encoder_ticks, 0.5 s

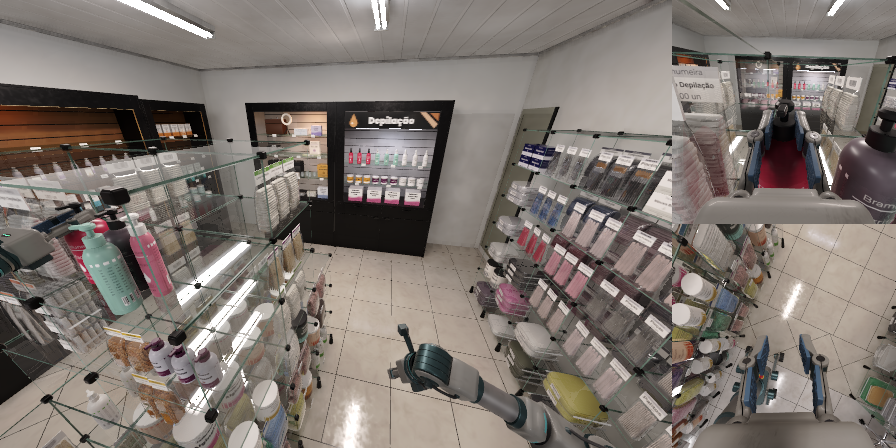R joints 68 50 -59 123 -118 91 51, 495 -186 1215, 46 10 -88, 23 -97 1, 40. L joints 99 74 -47 72 -78 42 -20, 554 588 1692, 97 -17 18, -17 -98 0, 26. Torso joints 558. Base. Head 0 25. Camera 81 4 1894, 90 0 -43, 0 -100 0
2822,2622,1372,3448,707,3084,2625,40,3175,2894,1511,2867,1157,2528,1825,26,558,0,0,2048,2048,2332

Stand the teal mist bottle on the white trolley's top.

2823,2621,1371,3447,707,3085,2625,40,3166,2901,1513,2875,1165,2518,1822,46,558,0,0,2048,2048,2334
